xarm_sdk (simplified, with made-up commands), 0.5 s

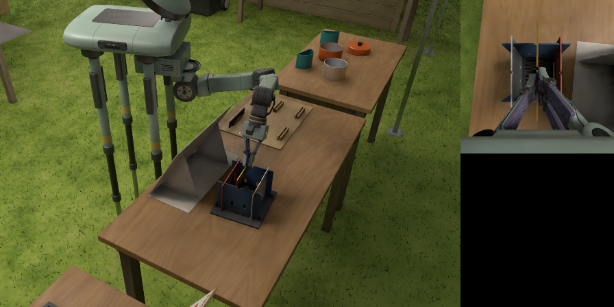R 568 -457 186, -11 -41 -90, -97 25 0, 3. Base. Camera 662 -1733 1183, -10 79 -60, 99 15 3
arm.set_servo_cartesian([568.3, -456.6, 186.2, 179.9, -25.3, -104.2])
arm.set_gripper_position(19)
base.move(0.0, 0.0, 0.0)

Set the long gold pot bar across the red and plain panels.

arm.set_servo_cartesian([570.6, -456.1, 175.6, 179.9, -25.3, -104.0])
arm.set_gripper_position(0)
base.move(-0.1, 0.0, 0.0)
